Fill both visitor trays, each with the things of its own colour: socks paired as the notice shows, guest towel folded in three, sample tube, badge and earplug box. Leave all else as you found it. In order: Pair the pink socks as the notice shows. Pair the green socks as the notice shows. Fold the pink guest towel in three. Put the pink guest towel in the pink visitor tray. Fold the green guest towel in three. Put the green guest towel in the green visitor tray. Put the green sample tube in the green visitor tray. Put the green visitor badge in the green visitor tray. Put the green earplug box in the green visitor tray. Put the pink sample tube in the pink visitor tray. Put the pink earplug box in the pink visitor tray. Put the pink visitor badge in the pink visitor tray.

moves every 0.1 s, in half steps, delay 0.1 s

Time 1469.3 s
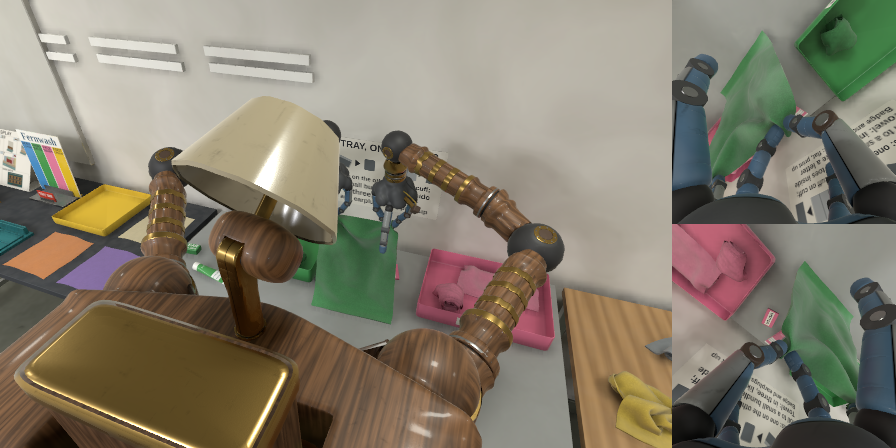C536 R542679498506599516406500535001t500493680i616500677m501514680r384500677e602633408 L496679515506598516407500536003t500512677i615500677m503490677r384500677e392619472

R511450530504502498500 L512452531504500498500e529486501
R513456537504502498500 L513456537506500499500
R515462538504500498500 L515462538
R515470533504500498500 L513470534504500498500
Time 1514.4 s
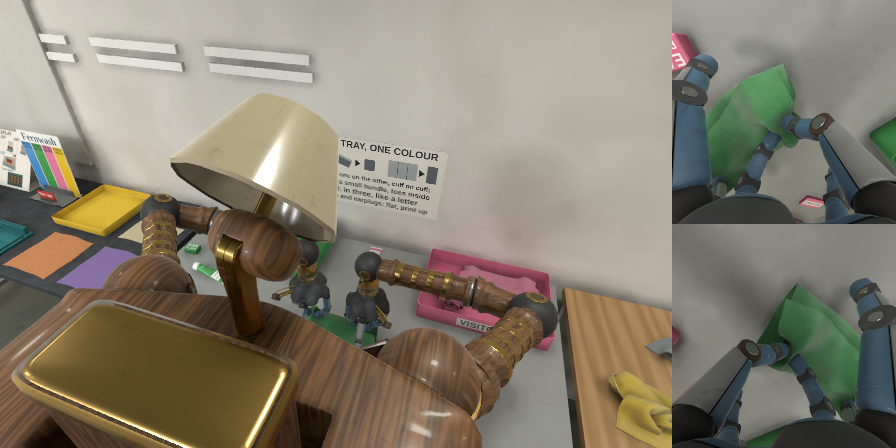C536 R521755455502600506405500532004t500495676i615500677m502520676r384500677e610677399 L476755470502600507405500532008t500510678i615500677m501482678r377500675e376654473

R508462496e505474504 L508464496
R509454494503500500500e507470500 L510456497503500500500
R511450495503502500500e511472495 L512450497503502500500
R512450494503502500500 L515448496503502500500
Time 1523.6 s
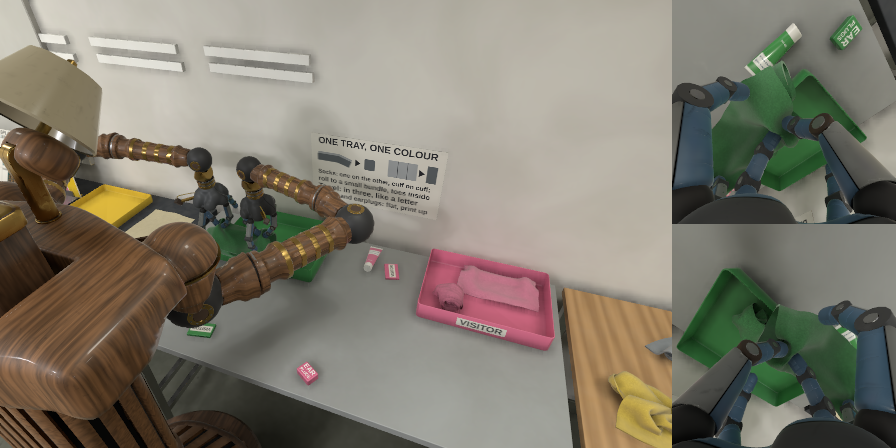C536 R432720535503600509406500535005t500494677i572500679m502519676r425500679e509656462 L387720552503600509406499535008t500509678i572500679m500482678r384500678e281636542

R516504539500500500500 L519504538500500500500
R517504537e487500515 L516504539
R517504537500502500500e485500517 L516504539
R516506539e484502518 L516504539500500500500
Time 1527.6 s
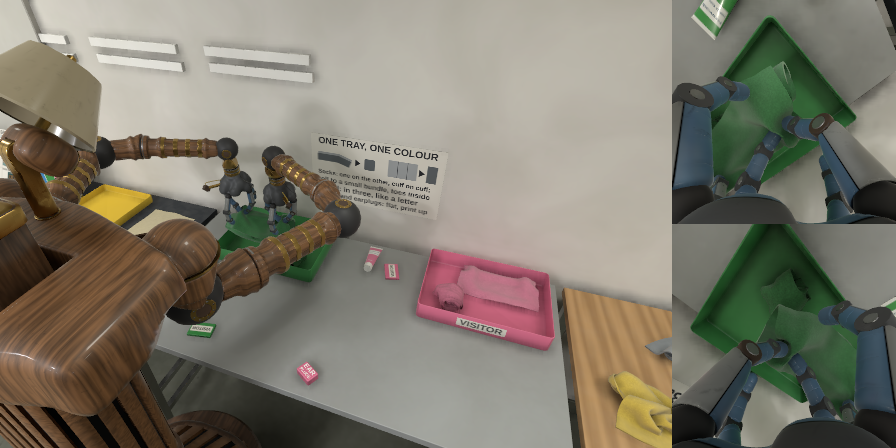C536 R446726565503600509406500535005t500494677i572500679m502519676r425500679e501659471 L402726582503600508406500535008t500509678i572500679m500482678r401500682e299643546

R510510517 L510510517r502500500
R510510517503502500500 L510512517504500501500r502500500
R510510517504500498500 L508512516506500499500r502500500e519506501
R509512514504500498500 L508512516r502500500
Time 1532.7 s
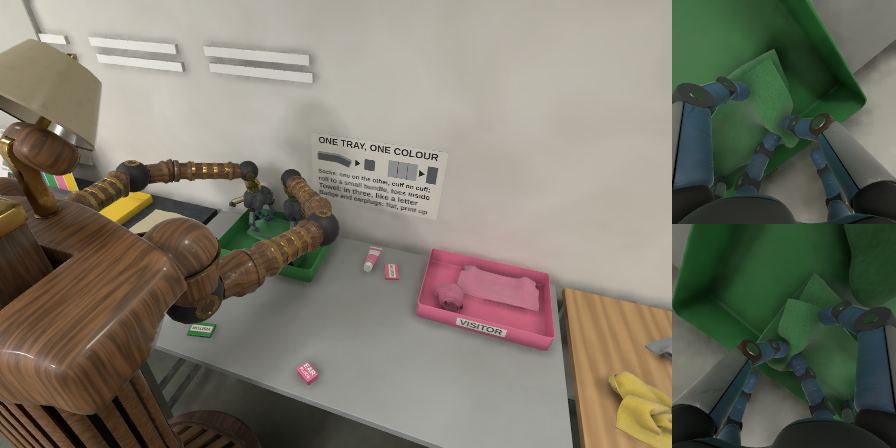C536 R461758598509597524406500535005t500494677i572500679m502519676r425500679e486675481 L416759614509597523406500535008t500509678i572500679m501482678r426500679e322665545

hold
hold
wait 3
R500500497 L498500499
R500502497497498500500 L498502499499500502500
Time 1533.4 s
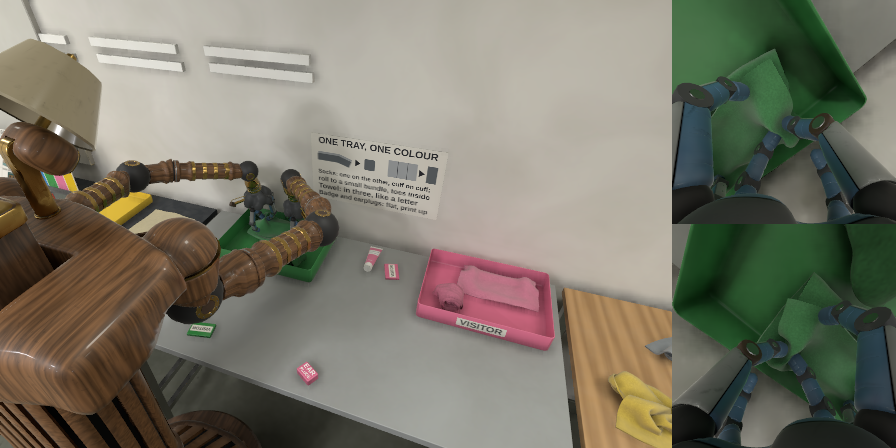C536 R461758598509597524407500536005t500494677i572500679m502519676r425500679e485675482 L416759614509597524406500535008t500509678i572500679m501482678r426500679e322665545

R498504499496498502500 L500504497496500502500
R498506499496500502500 L500504497496500502500
R500508497496500502500 L498506499496500502500
R500508497494500501500 L498508499494500501500
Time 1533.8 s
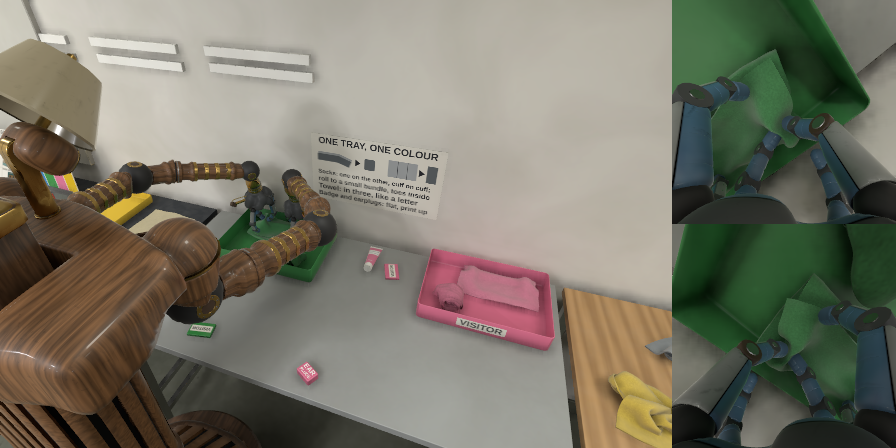C536 R461760598508597521406500535005t500494677i572500679m502519676r425500679e484676483 L417760615508597521407500535008t500509678i572500679m501482678r426500679e324666544

R498508499493500503500 L498508499494500501500
R498508499493500503500 L498508499495500504500
R498506499494500501500 L500508497495500504500
R501506498494500501500 L498506499494500501500
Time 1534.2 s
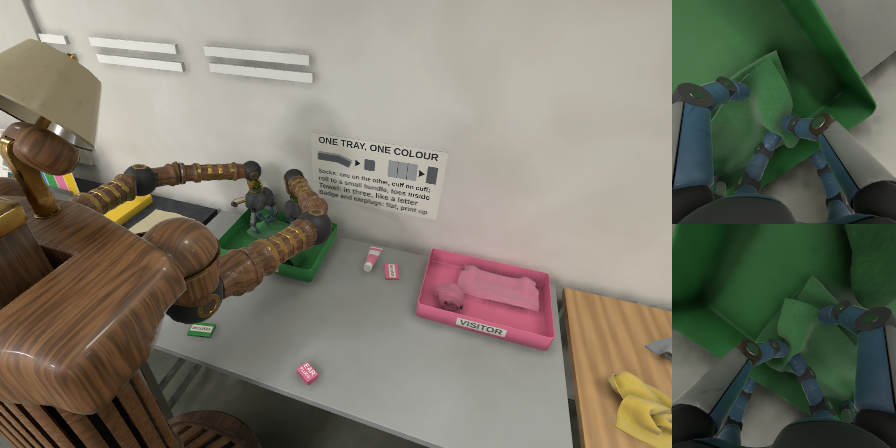C536 R461763598506599516406500535005t500494677i572500679m502519676r425500679e480677485 L416762615506598516407500536008t500509678i572500679m501482678r426500679e328668543

R500506497494500501500 L498506499494500501500
R500506497494500501500 L500506497495500504500
R500506497493500503500 L500506497495500504500
R500506497493500503500 L498506499495500504500
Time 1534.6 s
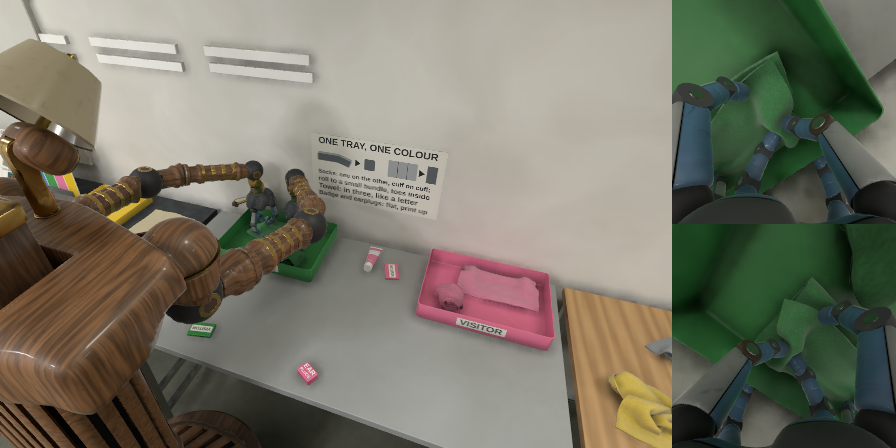C536 R461764598504599511406500535005t500494677i572500679m502519676r425500679e477677487 L416764615504599512407500536008t500509678i572500679m500482678r426500679e333670542

R498506499494500501500 L498508496494500501500
R500506497496500502500 L498506496494500501500
R498504496496500502500 L497504498496500502500
R500502497497500500500 L498502496498500503500r499500500
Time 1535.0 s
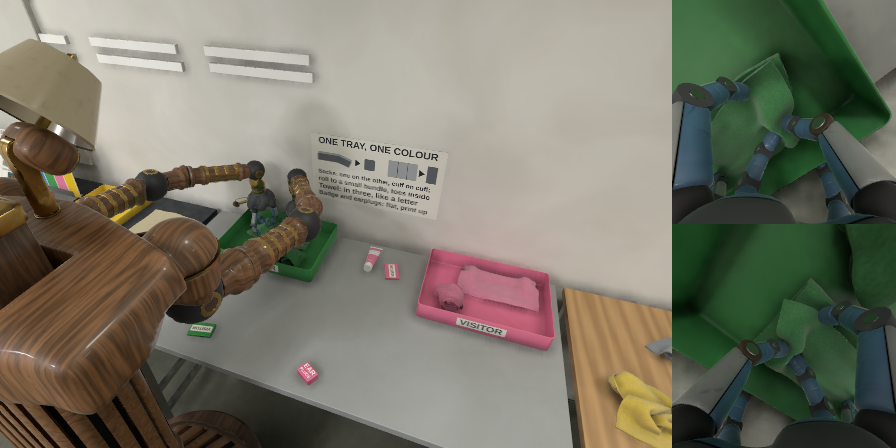C536 R461766598502600507406500535005t500494677i572500679m502519676r425500679e472678489 L416766615503600507407500536008t500509678i572500679m500482678r426500679e338672540

R500502497497500500500 L497502498496500502500r498500501
Lr497500501
R500498497501500498500r499500500 L498498496502500501500r496500500
Rr499499500 L497498498
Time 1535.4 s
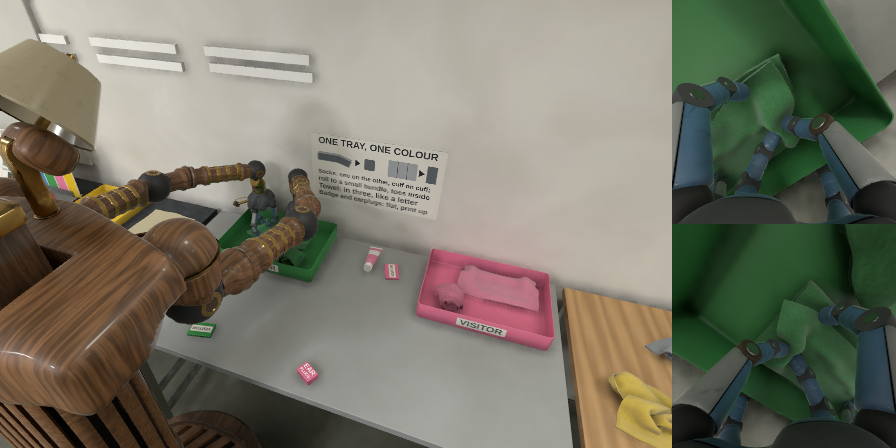C536 R461767598502600506406500535005t500494677i572500679m502519676r426500679e470678491 L416767615502600506407500536008t500509678i572500679m500482678r425500680e341672539

Rr498499500 Lr498500499
Lr499500498
Rr498500499
hold
Rr499501499 L498498499498500499500r496500499
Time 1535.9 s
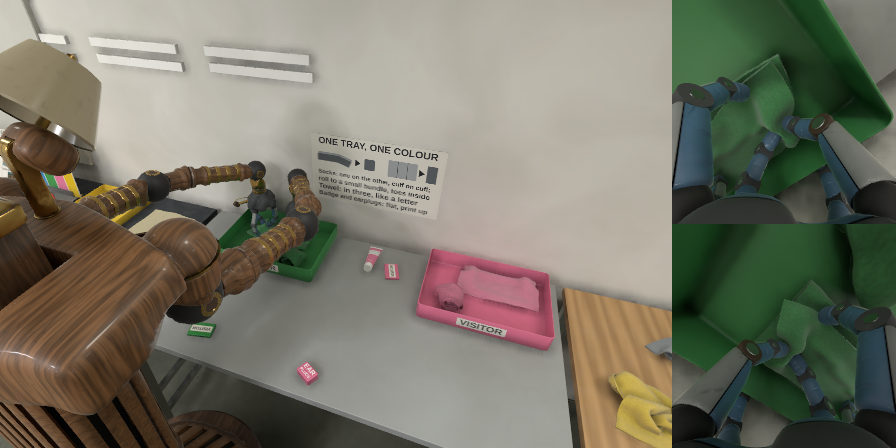C536 R461767598502600506406500535005t500494677i572500679m502519676r425499679e470678490 L416767615502600507407499536008t500509678i572500679m500482678r427500678e340672539

R498498496 L498498496r495500500
R497498493r498502500 L496498495r494500500
R497498493500502500500r499502501 Lr496500501
Rr500500501
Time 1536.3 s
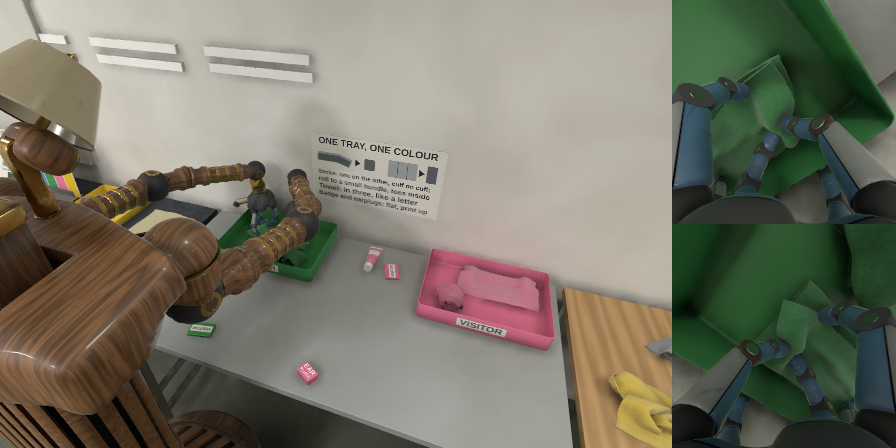C536 R461767597502600506406500535005t500494677i572500679m502519676r424501678e471678490 L416767614502600506407500536008t500509678i571500679m500482678r424500678e340672540

Lr501500501
Rr501499500 Lr503501501
Rr501499500 Lt500502499r505501501
Lt500505500r503500500
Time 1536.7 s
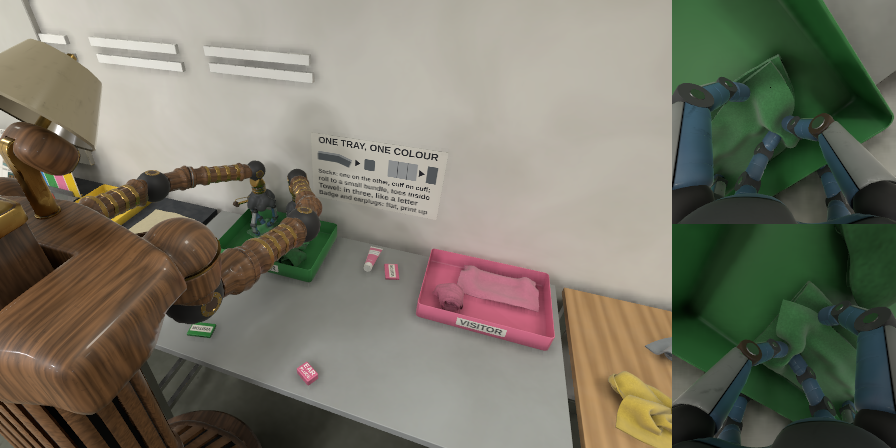C536 R461767597502600506407500536005t500494677i572500679m502519676r424501679e471678490 L416767614502600506407500535008t500509678i571500679m500482678r424500680e340672540

Lt500505500r501500499
Lt500506500r499500499
L496498495t500506500
Lt500505500
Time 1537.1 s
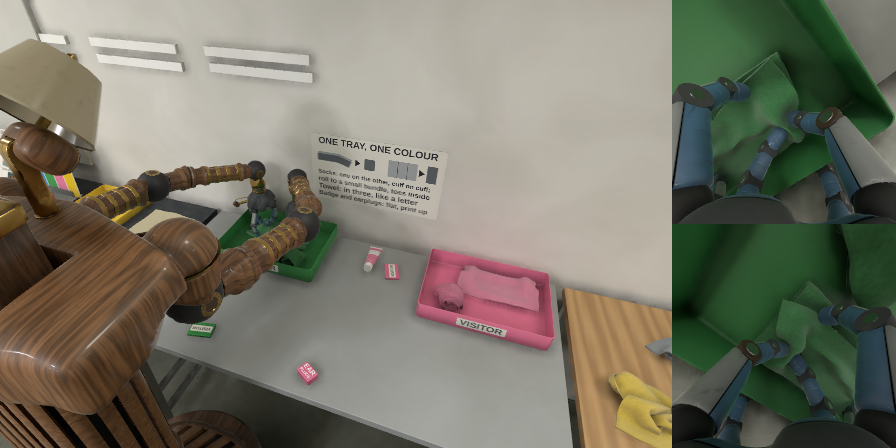C536 R460767597502600506407500536005t500494677i572500679m502519676r425500679e471678490 L416767614502600506407500536008t500521680i571500679m500493672r426500679e340672539

Lt500505499
Lt500505499
Lt500505499
Lt500505499
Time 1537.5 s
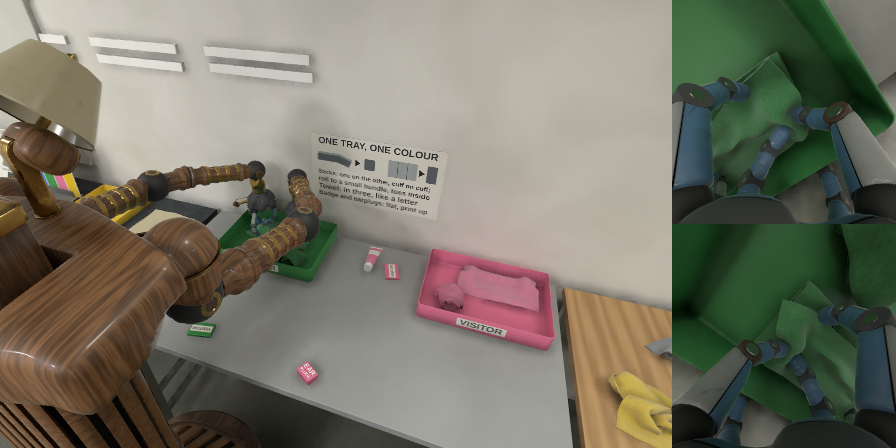C536 R460767597502600506407500536005t500494677i572500679m503519676r425500679e471678490 L416767614502600506407500536011t500529680i571500679m500498669r426500679e340672540

Lt500505498
Lt500505498
Lt500505499
Lt500507500
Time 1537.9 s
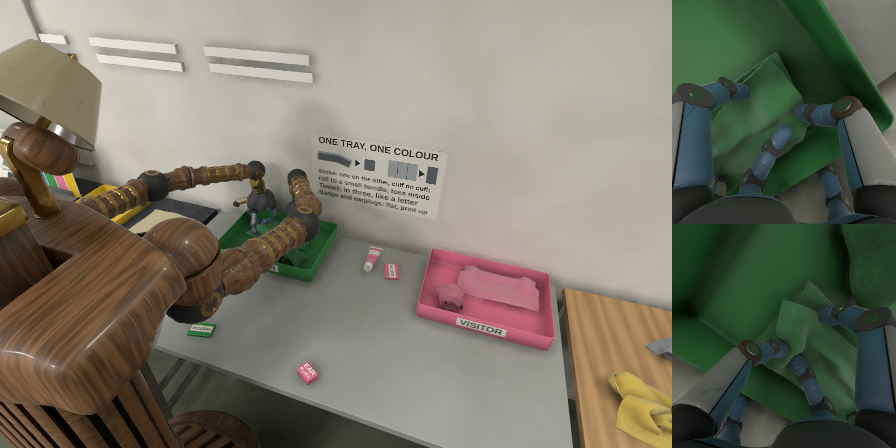C536 R461767597502600506407500536004t500494677i572500679m503519676r425500679e471678490 L416767614502600506406500535013t500535678i572500679m500502666r426500679e339672540

Lt500509501
Rt500497500 Lt500509501
Rt500493502 Lt500509501
Rt500493502 L498498496500500497500t500509500
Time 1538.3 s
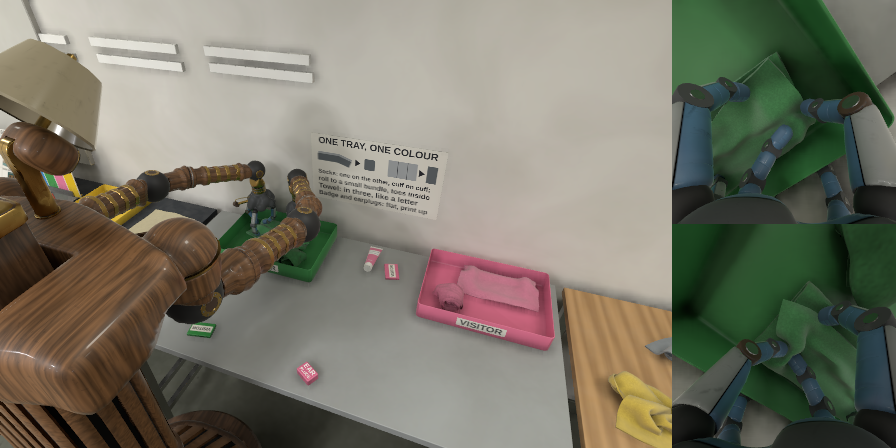C536 R461767597502600506407500536006t500491678i572500679m502517675r425500679e471678490 L416767614502600506406500535023t500545679i572500679m500502666r426500679e339672540

Rt500493502 Lt500509500
Rt500493501
Rt500493502
Rt500493501
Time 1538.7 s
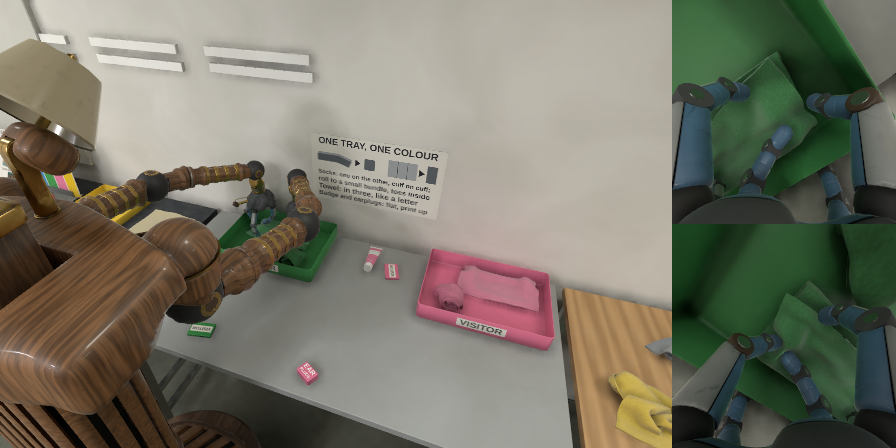C536 R460767597502600506407500536006t500480681i572500679m500506669r425500679e471678490 L416767614503600506406501535033t500554679i571500679m500502666r426500679e339672540

Rt500493501
hold
Rt500495499
Rt500495499
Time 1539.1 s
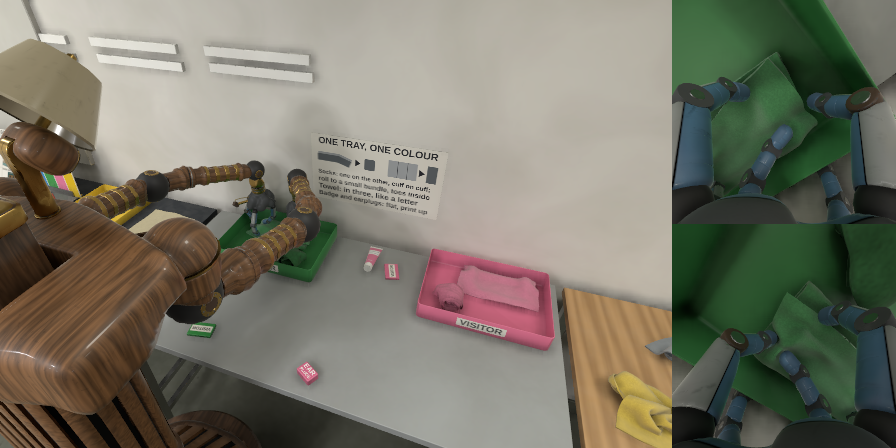C536 R460767597502600506407500536012t500473682i572500679m500504668r425500679e471678490 L416767614503600505406501535033t500555679i571500679m500502666r426500679e339672540

Rt500495499
Rt500495499
Rt500495499
Rt500495499
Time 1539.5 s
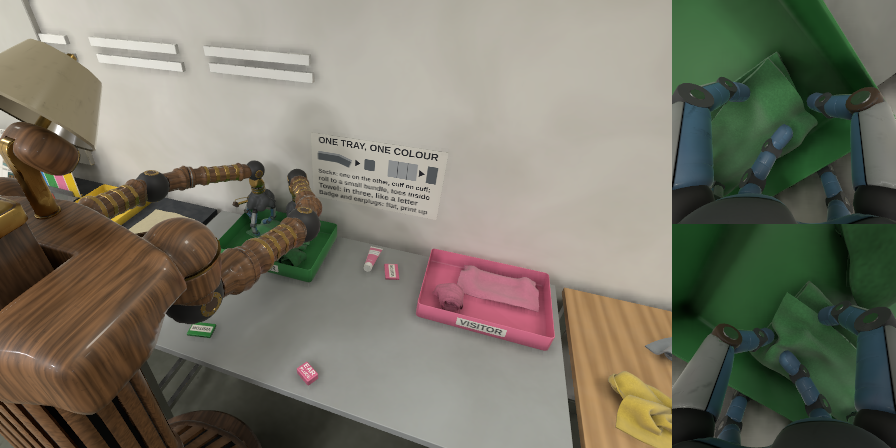C536 R461767597502600506407500536017t500467681i572500679m500504667r425500679e471678490 L416767614503600505406501535033t500555679i571500679m500502666r426500679e339672540

Rt500495499
Rt500495498
Rt500495498
Rt500493499
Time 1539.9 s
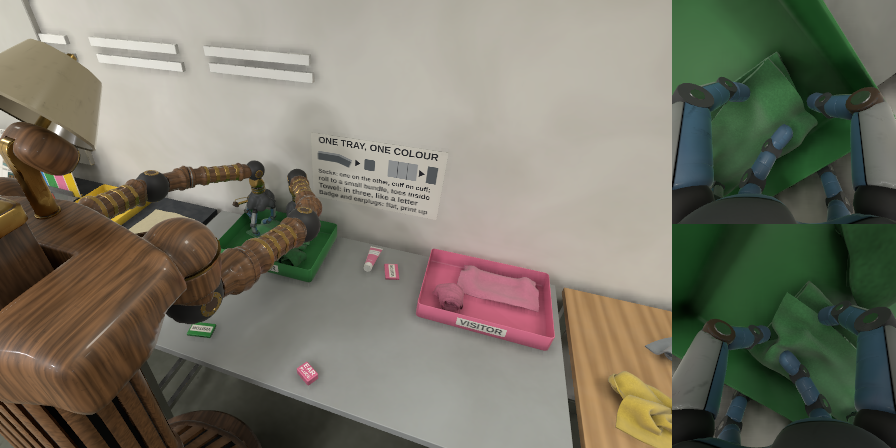C536 R460767597502600506407500536023t500461679i572500679m500504667r425500679e471678490 L416767614503600505406501535033t500555679i571500679m500502666r426500679e339672540

Rt500491501
Rt500490501
Rt500490501
hold
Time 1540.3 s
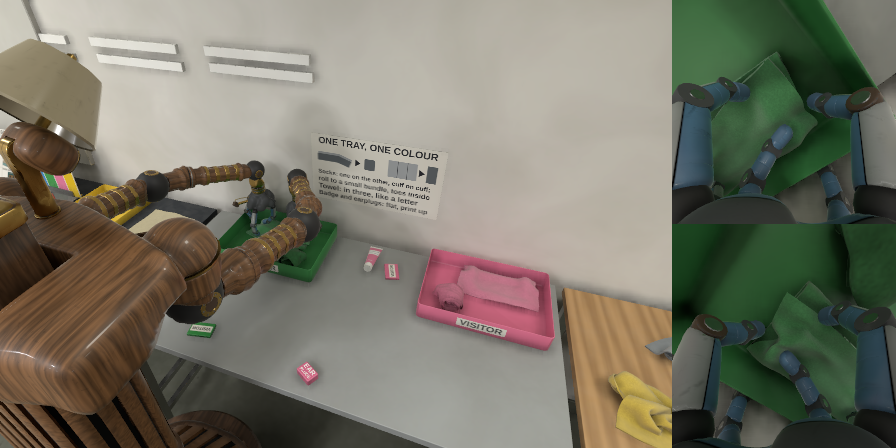C536 R460767597502600506407500536034t500450679i572500679m500504667r425500679e471678490 L416767614503600505406501535033t500555679i571500679m500502666r426500679e339672540

hold
hold
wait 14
R498494496503500500500 L498494496503500500500
R496490495506500499500 L498490496506500499500
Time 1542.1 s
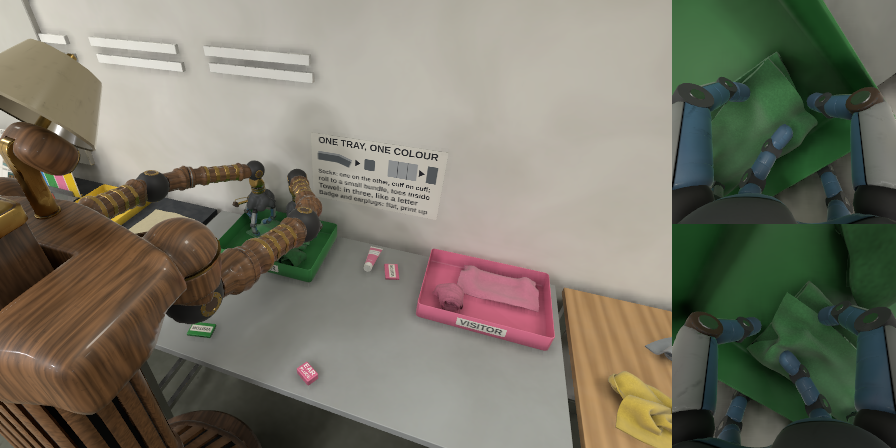C536 R460767597502600506407500536039t500445679i572500679m500504667r425500679e471678490 L416767614503600505406501535033t500555679i571500679m500502666r426500679e339672540

R499484494508498496500 L497482493510500497500
R497478493511498495500 L497476493512500497500
R497468493512500497500 L496470492512500497500
R496462492512500497500 L497464490512500497500
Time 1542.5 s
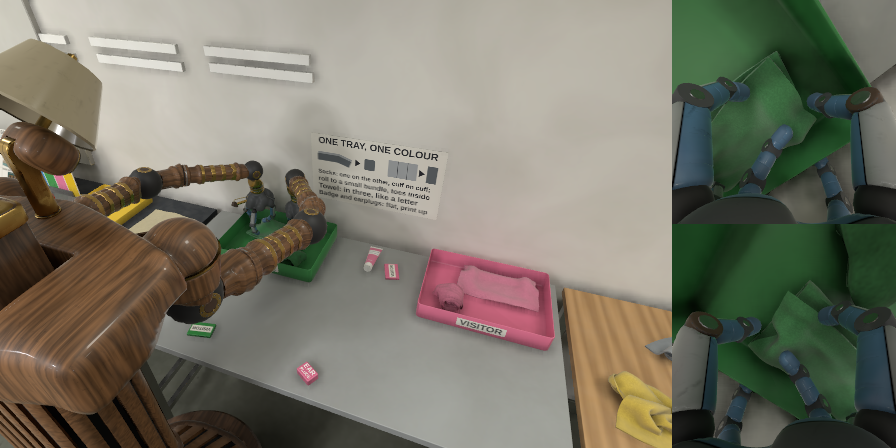C536 R460764597505599512406500535038t500445679i572500679m500504667r425500679e478677486 L416764614505599512406500535033t500555679i572500679m500502666r426500679e331670542

R499458492512500497500r501500500 L494458491512500497500
R500456490510500497500r502500499 L493456493511500495500r500499500e470474508
R499456487506500499500r502500500e517480493 L491458491
R499458484r501500500 L489458487
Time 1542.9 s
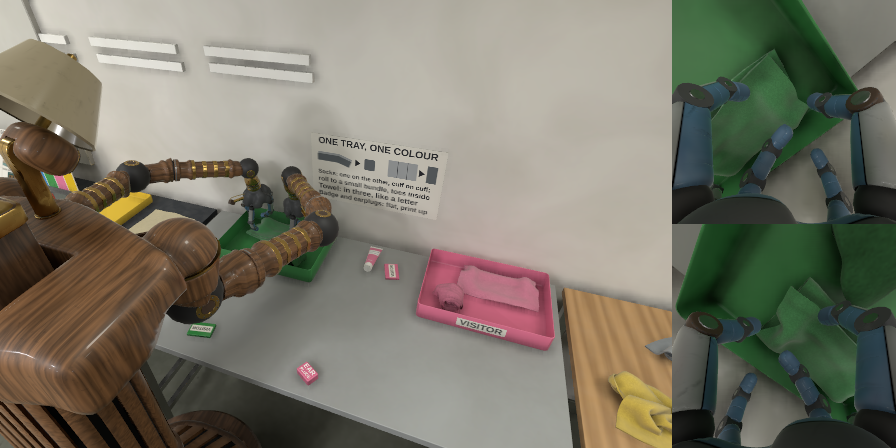C536 R460755596508597521406500535038t500445679i572500679m500504667r425500679e486675481 L415755613507597522406499535033t500555679i572500679m500502666r426500679e321664545

R502460480497500500500r499500500 L486460482497500500500
R499466474494500501500 L484462478496500502500
R499464470496500502500 L479464478494500501500
R499464464495500504500 L479466475494500501500
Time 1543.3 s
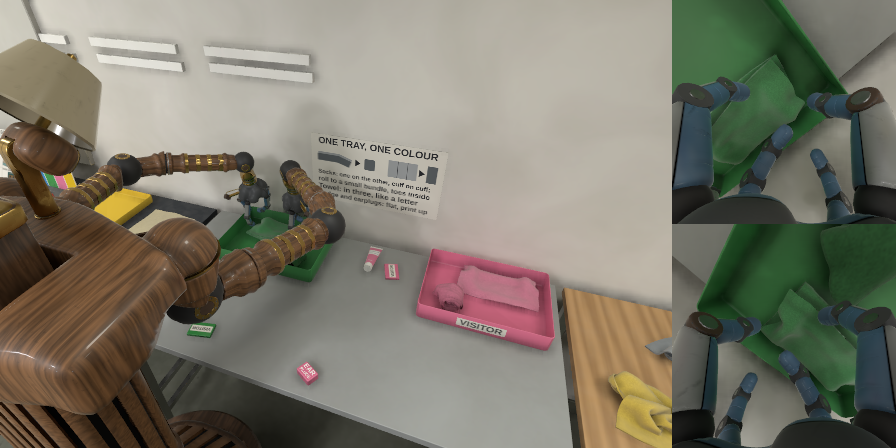C536 R460747592508598520406500535038t500445679i572500679m500504667r426500679e491670479 L412747610507597521406499535033t500555679i572500679m500502666r426500679e316659546

R500466463 L476466472493500503500
R500470463494500501500 L477470471
R499474464493500503500e509486494 L477474471496500502500e484486501
R500476466493500503500 L477476474493500503500
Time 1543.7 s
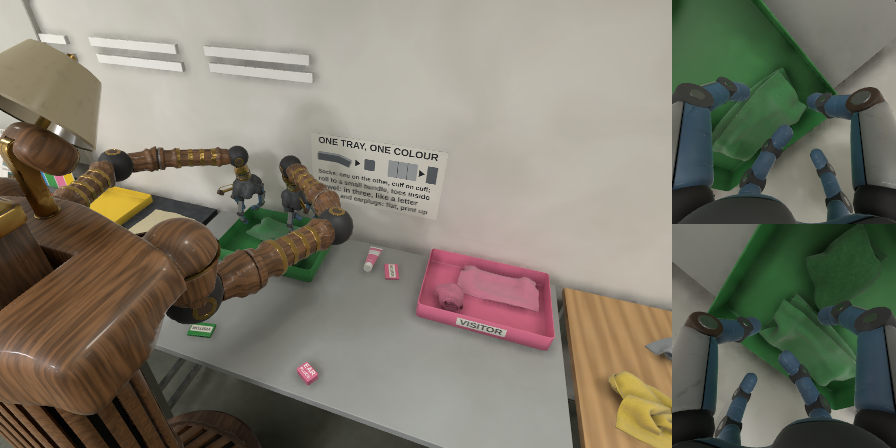C536 R460740584507598518406500535038t500445679i572500679m500504667r425500679e496668474 L407740604506598518406500535033t500555679i572500679m500502666r426500679e309655546

R499476464493500503500 L477474474493500503500
R500476463493500503500 L475476470493500503500
R501476461493500503500 L475478470493500503500
R500478458493500503500 L472480470493500503500
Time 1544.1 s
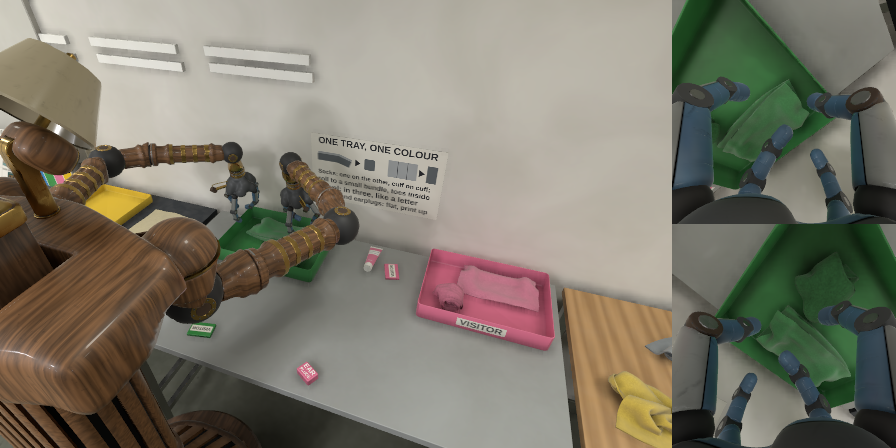C536 R460735576505599514406500535038t500445679i572500679m500504667r425500679e500665471 L402735598505599514406500535033t500555679i572500679m500502666r426500679e303652546

R500482458494500501500 L473480468493500503500
R498484459494500501500e511490491 L473482468493500503500e484486501
R500486463493500503500 L477486471
R499486467 L479488475496500502500
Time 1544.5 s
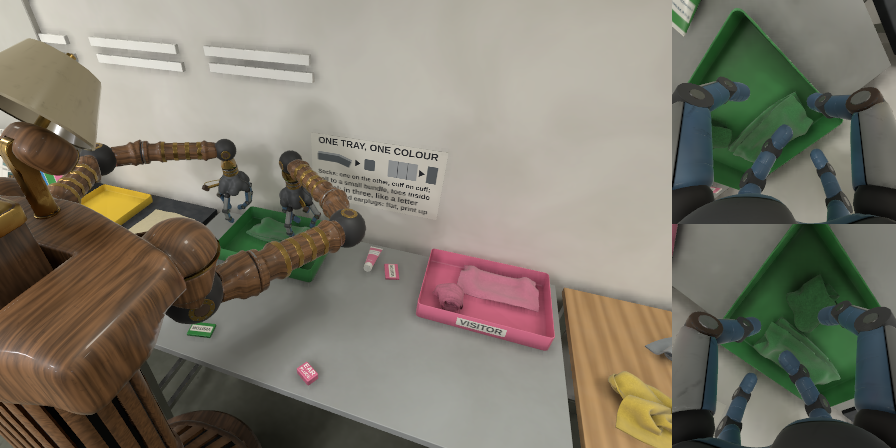C536 R460731567504599510406500535038t500445679i572500679m500504667r425500679e505663466 L396731591503599510406500535033t500555679i572500679m500502666r426500679e297649546

R499490474496500502500 L482490480496500502500
R500494483 L489494485
R500498490 L493498493497500500500
R499498494
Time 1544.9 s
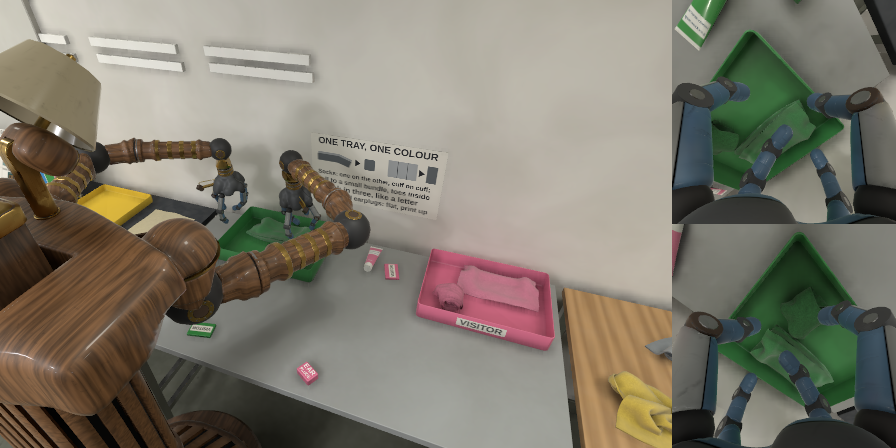C536 R460729562502600507406500535038t500445679i572500679m500504667r425500679e507663464 L393729587502600508406499535033t500555679i572500679m500502666r426500679e293648546

hold
hold
R497498488498502499500t500511500i562500488m500540512r440500487 L493498493500496500500t500483500i562500488m500462513r439500487
R490498476497506500500t500509500i564500487r437500486 L489498487500492500500i573500480r437500486
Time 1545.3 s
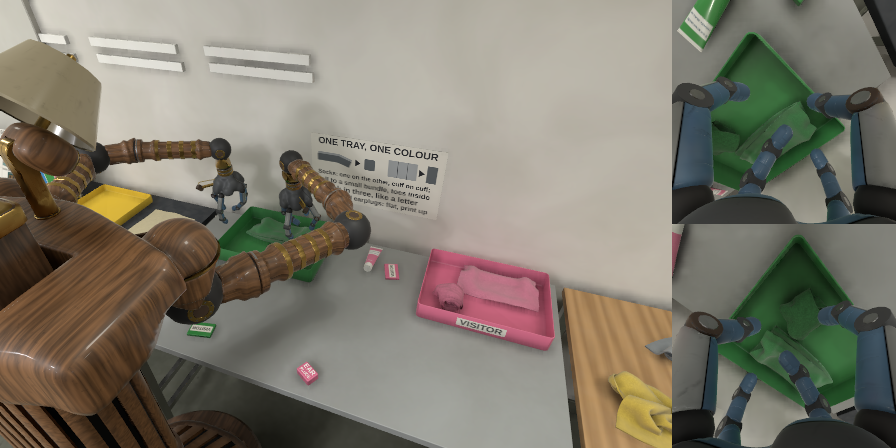C536 R460729561502600507406500535038t500445679i572500679m500504667r425500679e507663463 L393729587502600507406500535033t500555679i572500679m500502666r426500679e293648546

R484498464499508502500i556500484m500537509r445500483 L485498484500488500500i555500484m500465511r445500483
R480498453499510502500i523500487r479500488 L481498482498486499500i521500487
R475500442499514502500i514500489r491500493e514506481 L478498476498482499500i507500494r487500490
R471500435497518500500r490500491e514504481 L474500474498478499500i506500495
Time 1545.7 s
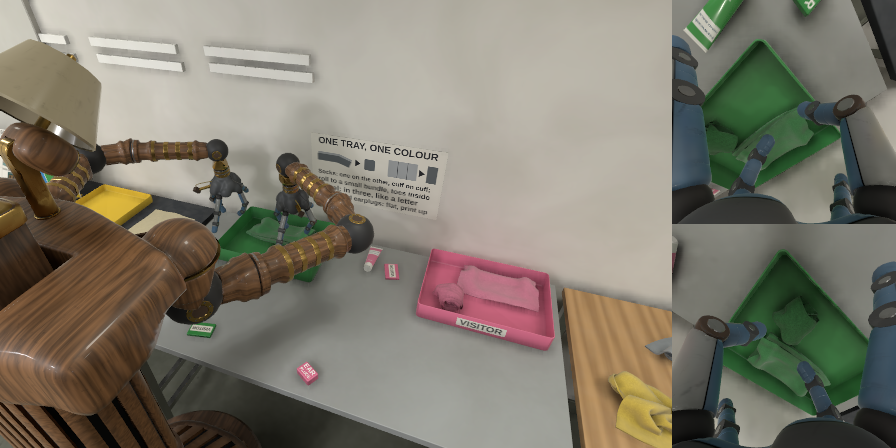C536 R457729554502600506409500541069t500454679i636500665m500543678r363500665e510664460 L390729584502600507404500527054t500538679i637500665m500465679r362500665e289648545

R468500432497518500500e511510481 L473502473498476499500e477498494
R465502433496516502500r495500496e510512483 L473502473498476499500i505500496
R465504435496516502500r495500496 L476502472498478499500i505500496
R464504437496518502500 L477504474498478499500
